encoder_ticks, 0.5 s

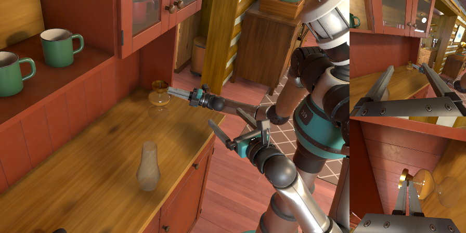R joints -5 12 36 78 -42 30 -43, 440 -474 129, 96 -23 16, 12 -16 -98, 5. L joints 15 37 6 130 -76 64 -21, 360 69 396, 31 -95 -7, -93 -32 18, 80. Torso joints 391. Camera 627 775 949, -14 -78 -61, -99 11 8
1993,2182,2461,2939,1566,2390,1563,5,2214,2464,2118,3523,1185,2779,1811,80,391

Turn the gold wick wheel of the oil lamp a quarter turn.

1990,2182,2453,2939,1601,2383,1629,0,2214,2464,2119,3524,1185,2779,1811,80,391
